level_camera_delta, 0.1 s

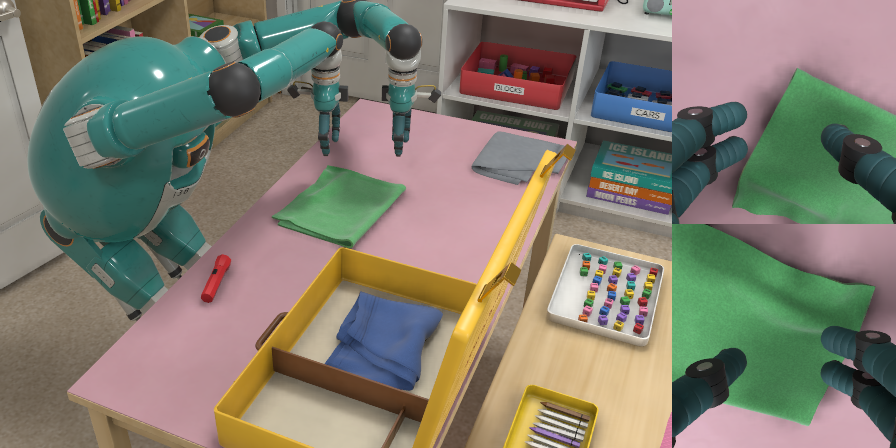R -29 846 1513, 1 100 -1, 14 1 99, 44, tips 0 -31 145, 12 30 147, -12 30 146. L 129 855 1525, 0 100 1, -14 1 -99, 44, tips 0 31 145, 12 -30 147, -12 -30 147. Base. Camera 978, -1 58 82, 100 1 0

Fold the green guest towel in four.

R509519520500513500500t500500500i500500500m500500500 L497518497500513500500t500500500i500500500m500500500
